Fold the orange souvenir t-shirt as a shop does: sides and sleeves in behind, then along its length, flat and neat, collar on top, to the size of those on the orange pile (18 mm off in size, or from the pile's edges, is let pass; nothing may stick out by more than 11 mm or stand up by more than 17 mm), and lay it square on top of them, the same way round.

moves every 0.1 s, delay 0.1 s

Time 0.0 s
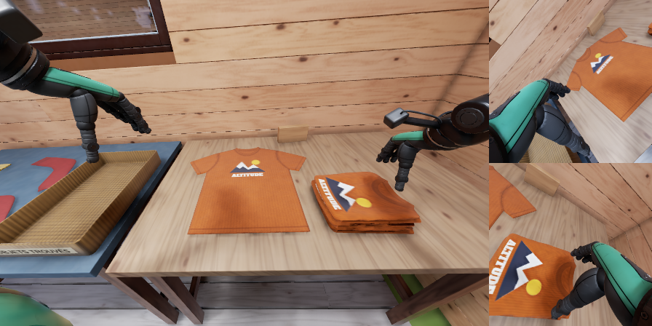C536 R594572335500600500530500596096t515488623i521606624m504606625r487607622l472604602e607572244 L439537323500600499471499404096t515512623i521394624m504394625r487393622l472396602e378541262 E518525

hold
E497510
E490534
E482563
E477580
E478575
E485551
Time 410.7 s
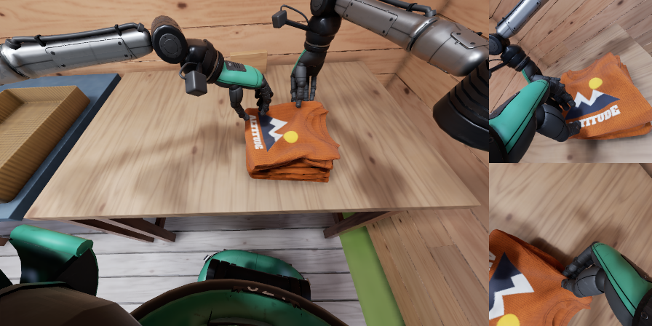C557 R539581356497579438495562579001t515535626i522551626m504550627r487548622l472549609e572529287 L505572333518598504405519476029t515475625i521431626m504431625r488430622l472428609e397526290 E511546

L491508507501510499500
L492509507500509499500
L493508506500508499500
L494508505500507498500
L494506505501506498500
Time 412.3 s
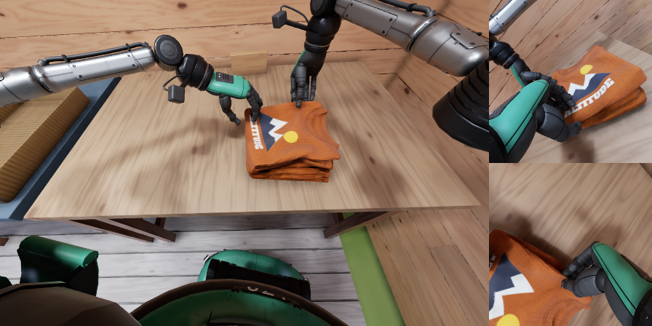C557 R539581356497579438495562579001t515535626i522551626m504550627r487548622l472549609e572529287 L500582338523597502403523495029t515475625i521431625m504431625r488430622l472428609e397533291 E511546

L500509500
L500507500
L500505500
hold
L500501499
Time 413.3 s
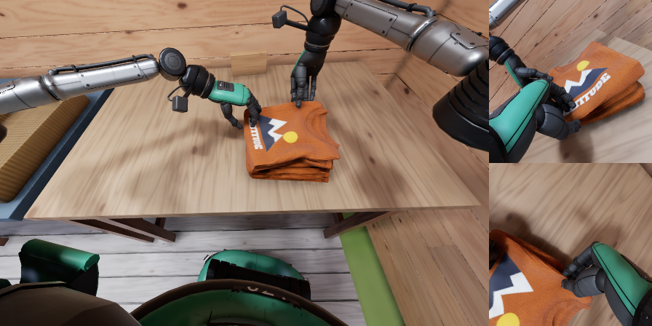C557 R539581356497579438495562579001t515535626i522551626m504550627r487548622l472549609e572529287 L500586338524597502403524495020t515470625i521435625m504435625r488435622l472433609e397534290 E511546

Lt500495500i500505500m500505500r500506500l500505500
Lt500495500i500505500m500505500r500506500l500505500
Lt500495500i500506500m500505500r500506500l500505500
Lt500495500i500505500m500506500r500506500l500505500
Lt500495500i500506500m500506500r500506500l500505500
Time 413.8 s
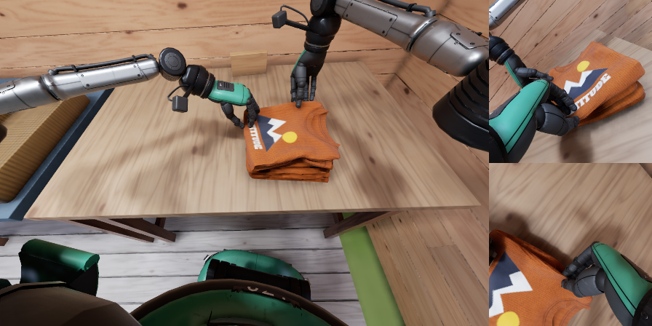C557 R539581356497579438495562579001t515535626i522551626m504550627r487548622l472549609e572529287 L500586338524597502403524495006t515463625i521443626m504442626r487444622l472440609e397534290 E511546

Lt500495500i500506500m500506500r500506499l500505500
Lt499494500i500506500m500506500r500506499l500505500
Lt499494499i500507498m500507499r500506500l500505500
Lt500494499m500507499l500506500
Lt501495498m500503498
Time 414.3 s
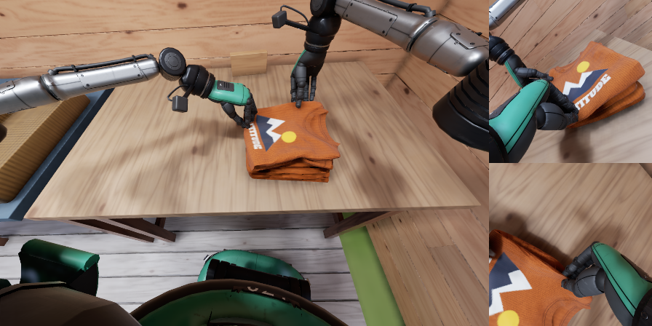C557 R539581356497579438495562579001t515535626i522551626m504550627r487548622l472549609e572529288 L500586338524597502403524495000t514459625i521451625m504450626r487452622l472448610e397534290 E511546

Lt502489496i500505498m500503498
Lt502483494i499508497m501504497
Lt502483494
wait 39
L499497500500500498500t503485495m500503499
L499494501500500496500t502490497i499505498m500501499r500498500l500498500
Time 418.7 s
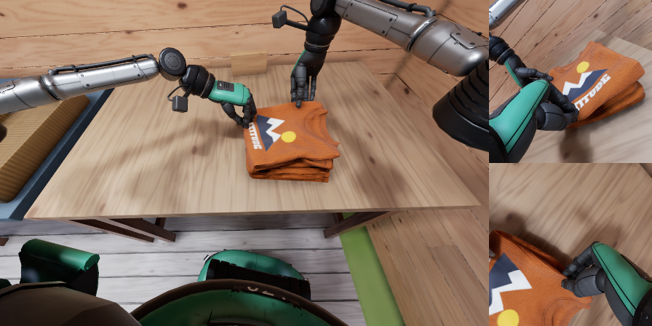C557 R539581356497579438495562579001t515535626i522551626m504550627r487548622l472549609e572529287 L500585338525597502403525495000t513458625i521451625m504451625r487453622l472451609e397535290 E511546

L498493502500500495500t502501499i500494501m500494500r500491500l499493500
L499493501500500495500m500497500r500494500l499495500
L499494501500500494500t502506500i500492501m500493501r500494499l500492500
L499496500501500494500t501501500i500495501m500499500r500498500l501497500
L498498501501500495500t501506500i500491500m500494500r500493500l500494500
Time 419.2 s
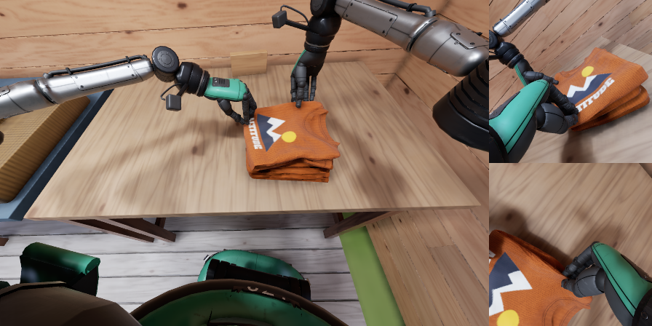C557 R539581356497579438495562579001t515535626i522551626m504550627r487548622l472549609e572529287 L500582339534594502406534495001t515462625i521448626m504444626r487446621l472443609e395536288 E511546

L498498500500500495500t500501500i500496500m500499500r500498500l500499500
L498500500500500493500t500506500i500496498m500494500r500494500l500494500
L497501500500500491500t500510500i500487500m500490500r500491500l500493500
L494504500501500490500t500511500i500488500m500489500l500492500
L493504500501500490500r500492500l500492500
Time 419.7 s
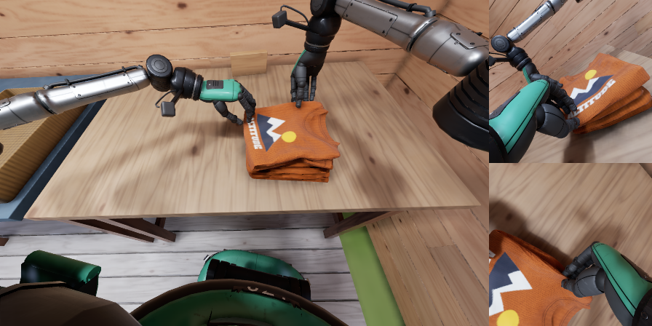C557 R539581356497579438495562579001t515535626i522551626m504550627r487548622l472549609e572529287 L499582339546589503411546495022t515472624i521435626m504434625r487435622l472434609e392540285 E511546

L493505499501500489500
L494505499500500489500
L497505499500500491500
L499505500500500493500
L500504500501500494500e501513496
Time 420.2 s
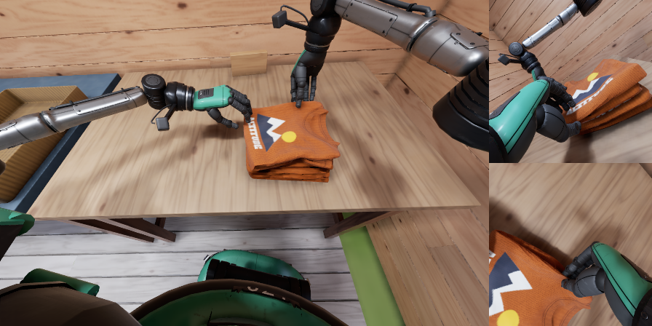C557 R539581356497579438495562579001t515535626i522551626m504550627r487548622l472549609e572529287 L497584339560580503420560495028t515475624i521432626m504431625r487431622l473429609e390546281 E511546

L501504500501500494500
L502503499500500495500
L503502499500500496500
L504500500e502509499
L505499500
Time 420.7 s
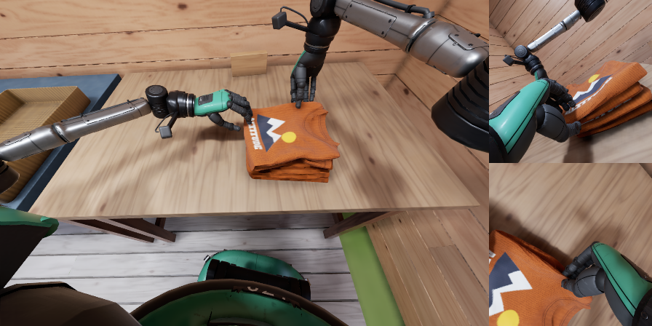C557 R539582356497578438495562579001t515535626i522551626m504550627r487548622l472549609e572529288 L498586339566575504425566496028t515475624i521432626m504431625r487431622l473429609e391551280 E511546

L506498500
L507497500
L506497500e504506502
L505497500e503507500
L504497499e503506500
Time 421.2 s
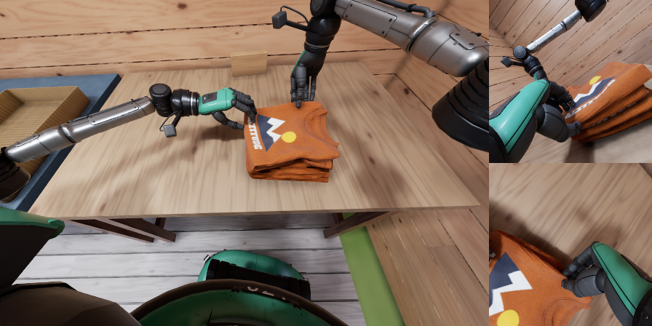C557 R539582356497579438495562579001t515535626i522551626m504550627r487548622l472549609e572529288 L501585339566575504425566496028t515475624i521432626m504431625r487431622l473429609e393554281 E511546

L505497499e503504501
hold
hold
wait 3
Lt500498500i500502500m500501500r500504500l500504500
Lt501494499i500504499r500507500l500507500
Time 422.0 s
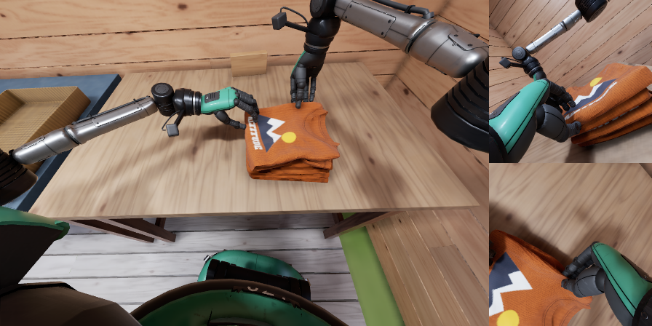C557 R539582356497579438495562579001t515535626i522551626m504550627r487548622l472549609e572529288 L502584339566575504425566496028t515475624i521432626m504431625r487431622l473429609e393555281 E511546

Lt500497500i500503500m500502500r500501500l500501500
Lt500498500i500502500m500501500r500503500l500503500
Lt500495499i500503499m500502499r500503500l500503500
Lt499500500i500501500m500501500r500501500l500501500
Lt500496499i500503499m500502499r500504500l500503500
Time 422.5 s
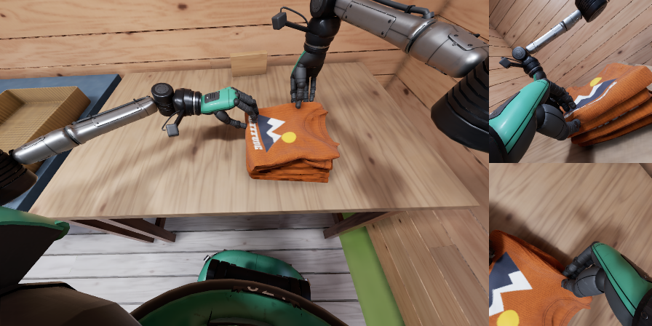C557 R539582356497579438495562579001t515535626i522551626m504550627r487548622l472549609e572529288 L502584339566575504425566496019t515470624i521437625m504434625r487437622l473435609e393555281 E511546

L500500500t500501501i500500501m500501501r500501500l500501500
L501501500t500497500i500504500m500504500r500505500l500505500e502505500
L501502500e502507499
Lt500496500i500505500m500505500r500505500l500506500e502507499
L500501500t500496500i500505500m500505500r500505500l500506500
L501502499i500505500m500505500r500505500l500506500
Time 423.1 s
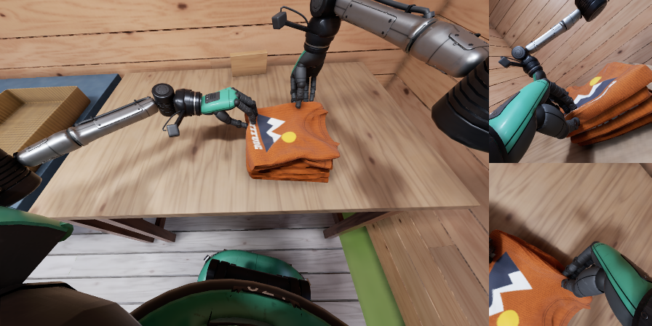C557 R539582356497579438495562579001t515535626i522551626m504550627r487548622l472549609e572529288 L502585339566575504425566496012t515467624i521441625m504439625r487443622l473442610e394557280 E511546

Lt500496500i500506500m500505500r500506500l500506500
Lt500495500i500506500m500505500r500506500l500506500
L500500500t500495500i500506500m500505500r500506500
Lt500494500i500507499m500506500
Lt500492499i500507498m500506499
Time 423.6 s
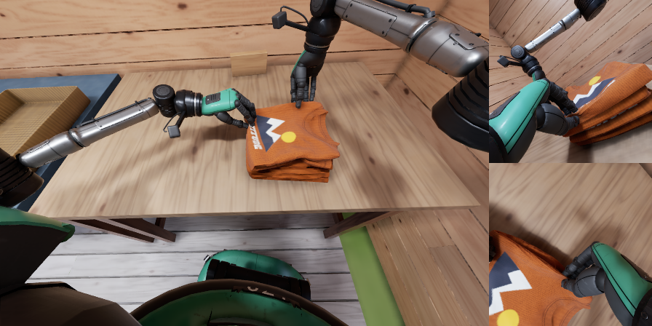C557 R539582356497579438495562579001t515535626i522551626m504550627r487548622l472549609e572529288 L503585339566575504425566496003t515464625i521447626m504445626r487451622l473450610e394557280 E511546

Lt500495499m500507499
Lt500492498i500504499m500503499
Lt500487496i499507498m500504498
Lt501481494i499509497m500504497
Lt501479493i499510496m500505497
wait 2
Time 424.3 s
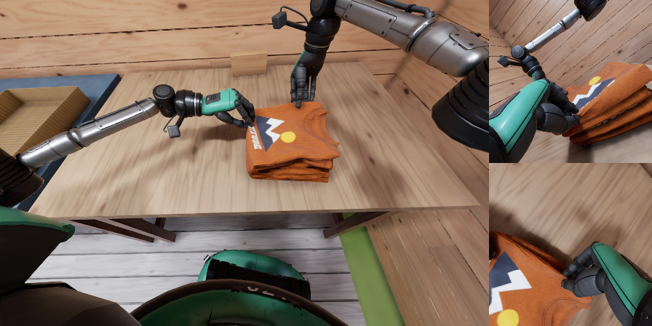C557 R539582356497579438495562579001t515535626i522551626m504550627r487548622l472549609e572529288 L503585339566575504425566496001t515464626i522450626m503448626r487452622l473450610e394557280 E511546

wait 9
L500498500
L499497500
L499496500
L499496500
L500496501
L499497501
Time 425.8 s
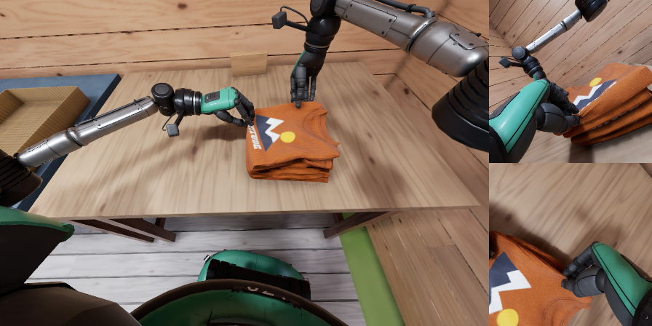C557 R539582356497579438495562579001t515535626i522551626m504550627r487548622l472549609e572529288 L502584339566575504425566496001t515464626i522450626m503448626r487452622l473450610e394557280 E511546

L499498501
L499498502
L499498503
L499499504
L499499504
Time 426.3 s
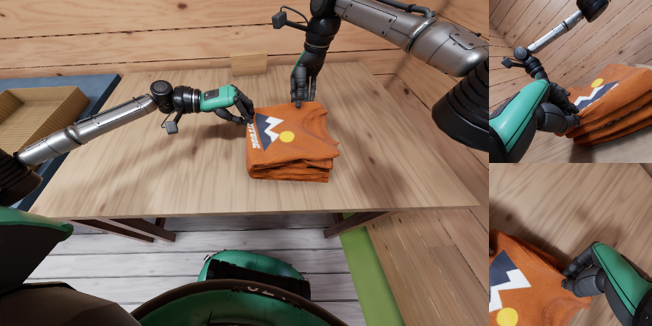C557 R539582356497579438495562579001t515535626i522551626m504550627r487548622l472549609e572529288 L502583340566575504425566496000t515464626i522450626m503448626r487452622l473450610e394557281 E511546

L499499505
L499499505
L499500504
L500500502
L500500501
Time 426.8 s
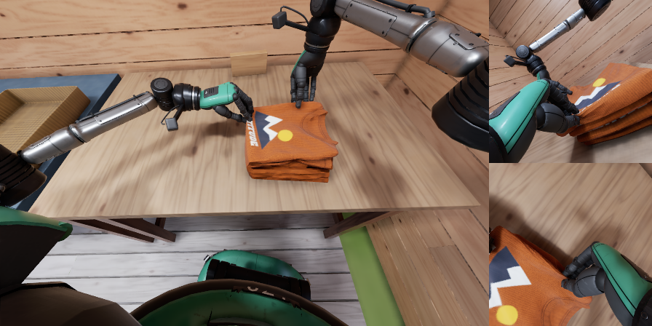C557 R539582356497579438495562579001t515535626i522551626m504550627r487548622l472549609e572529288 L502583342566575504425566496000t515464626i522450626m503448626r487452622l473450610e395557282 E511546

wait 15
L500500499
R500500498 L500500498
L500501497
R500500498 L500501497
R500500498 L500501497
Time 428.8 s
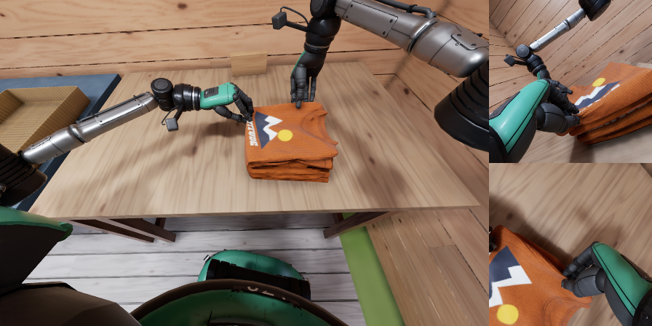C557 R539582355497579438495562579001t515535626i522551626m504550627r487548622l472549609e572529287 L502583342566575504425566496000t515464626i522450626m503448626r487452622l473450610e395557281 E511546

R500500498
L500500498
hold
hold
hold
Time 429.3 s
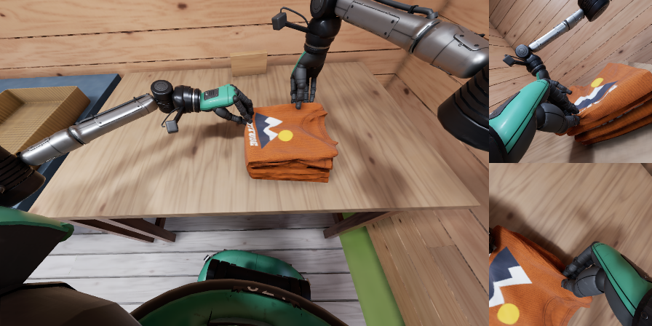C557 R539582355497579438495562579001t515535626i522551626m504550627r487548622l472549609e573529287 L502584341566575504425566496000t515464626i522450626m503448626r487452622l473450610e394557281 E511546

hold
R500499499t501518494m500494497 Lt501480494m501505498
R500498499t501514495i499493497m500496497r500502500l500502500 L499499500t500485495i499506498m501503498r500499500l500499500
Rt500504498i499503500m500505499r500511501l500508500 L499498500t500496498i499496500m501496499r500493500l499494500
R500497500t500505499m500503499r500507500l501505500 L499498500t500495498i499497500m500499499r500494500l500495500
R500497501t500499499i499508500m500508499r501506498l500508500 L499498500t500501498i499495498m500494499r500490500l500492500
R500496501t500501499i500504499m500504499r500502499 L498498500t500497499i500493500m500499500r500497500l500496500
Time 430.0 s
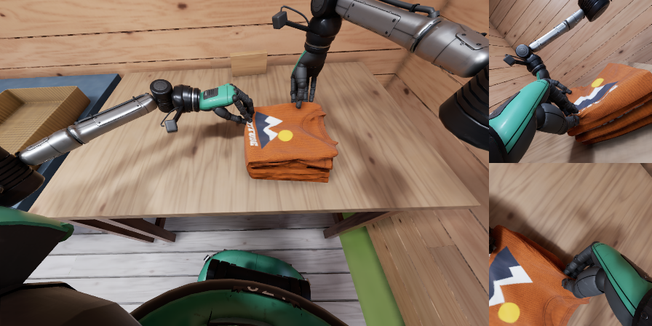C557 R539581355497579438495562579004t515537625i521556626m504555626r487555622l472555609e573529287 L501583341566575504425566496003t515464625i520447626m504445625r487446622l473445610e394557281 E511546

R500497501502500500500t500494499i500509498m500509499r500507500l501507500 L497498500t500503499i501486499m500493500r500493500l501494499
R500496503503500500500t500498500i500502499m500502500r500503501l500504500 L496499499t500501499i501492499m500498500r500498500l500496500
R500495506505500499500t500493500i500506500m500506500r500507500l500507500 L494499499t500508500i500493500m500493500r500492500l500491500
R499494508505500499500i500502501m500503500 L491498499t500504500i500501500m500498500r500497500l499495500
R499494508506500499500t500491500i500508500m500508500r500509500l500509500 L488498500t500508501i500495501m500493500r500492500l500492500
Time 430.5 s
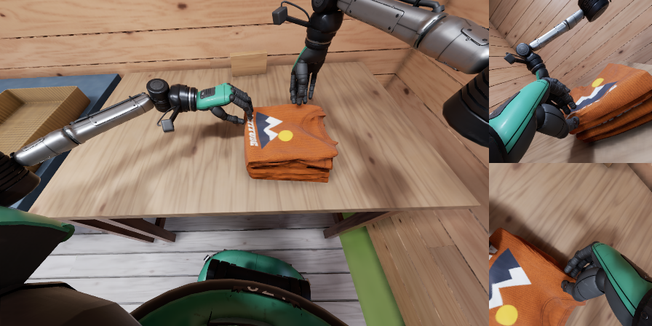C557 R539579357498582443496557582018t515531624i521564625m504563625r487563622l472565609e574528287 L499583341566575504425566496017t515468624i521436625m504437625r487437622l473435609e393556280 E511546

R500494506505500499500t500497500i500502500m500502500r500503500l500503500 L487498499t500504500i500499500m500497500r500497500l500497500
R501494503506500499500t500494500i500506500m500506500r500507500l500507500 L488498499t500508500i500493500m500492500r500492500l500492500
R502493500505499500500t500498500i500502500m500502500r500503500l500503500 L488496498500499500500t500502500i500499500m500498500r500498500l500498500
R504492499505499500500t500492500i500508500m500508500r500508500l500508500 L487494498t500506500i500494500m500494500r500494500l500494500
R506491499505499499500t500497500i500502500m500502500r500502500l500502500 L486493498500498500500t500502500i500498500m500498500r500498500l500498500e492497490
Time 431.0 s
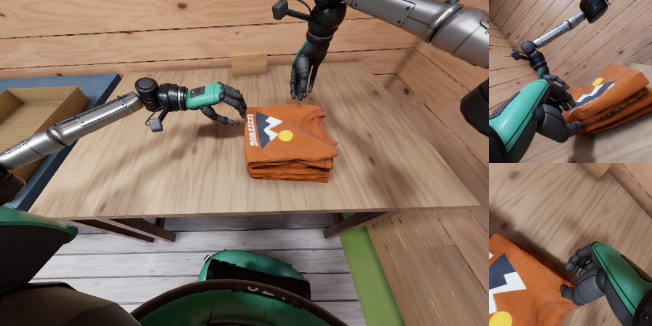C557 R540576359499587450496550587032t515524624i521570625m504570625r487571622l472573609e578526286 L492581340566575505425566495029t515475624i521431625m504431625r487431622l473428609e389554276 E511546

R508491498505499499500t500493500i500507500m500507500r500506500l500507500 L485491498500498500500t500505500i500494500m500495500r500495500l500495500e492496489
R509490497505498499500t500498500i500502500m500502500r500502500l500502500 L484491497500498500500t500502500i500498500m500498500r500498500l500498500
R511489497505499500500t500492500i500507500m500507500r500507500l500507500 L483488497500498500500t500504500i500497500m500497500r500497500l500497500
R512489496505499500500t500498500i500502500m500502500r500502500l500502500 L483487496500498500500i500498500
R513489495505499499500t500493500i500507500m500507500r500507500l500507500 L482486496500498500500m500498500r500498500
